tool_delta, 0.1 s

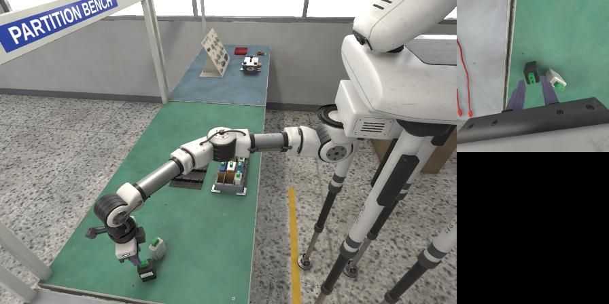R -293 719 379, 0 100 1, -28 -1 96, 31. Base. Camera 852, -2 64 76, 100 2 0

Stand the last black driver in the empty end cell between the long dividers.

R502499505500501500500
